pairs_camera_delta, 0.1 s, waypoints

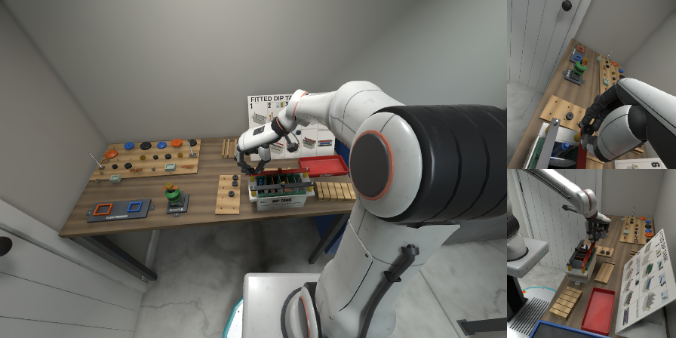R -6 1 742, -4 69 73, -98 -15 9, 15, tips 21 47 176, 34 83 178, 8 83 177, -15 61 79, -31 59 72. Base. Camera 710, 0 -66 -75

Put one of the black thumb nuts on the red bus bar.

position x=+0 y=+0 z=+0 rotation rx=+0.1 ry=+0.0 rz=+0.0 grip=+1 thumb thumb_x=+0 thumb_y=-1 thumb_z=+0 index index_x=+0 index_y=+1 index_z=+0 middle middle_x=+0 middle_y=+1 middle_z=+0 ring ring_x=+0 ring_y=+1 ring_z=+0 little little_x=+1 little_y=+0 little_z=+0 | base forward=+0 left=+0 turn_left=+0.0
